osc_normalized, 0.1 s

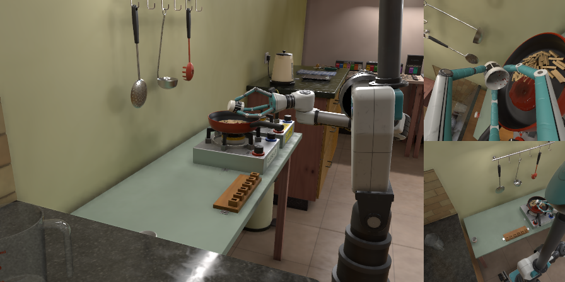R 505 -445 1010, 88 47 -7, -7 -4 -100, 45, tips 0 -28 199, 25 15 199, -25 15 199. Camera 142 1017 1357, 29 -90 -31, -95 -31 1

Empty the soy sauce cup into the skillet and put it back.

[-0.002, 0.001, 0.001, 0.000, 0.000, 0.000, 0.66, 0.000, 0.000, 0.000, 0.000, 0.000, 0.000, 0.000, 0.000, 0.000]
